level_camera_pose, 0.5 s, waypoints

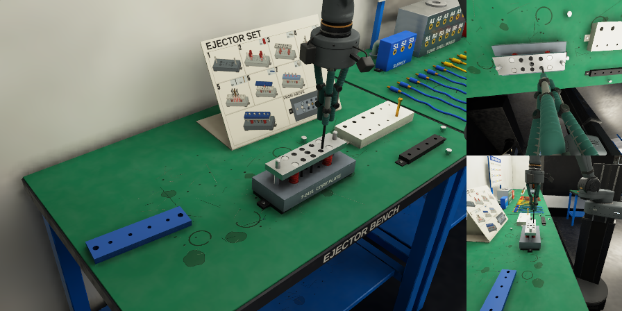R 214 536 952, 2 100 1, 19 -1 98, 11. Base. Camera 722, 0 56 83, 100 0 0
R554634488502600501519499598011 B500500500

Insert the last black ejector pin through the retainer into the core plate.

R553637488501600501519499598000
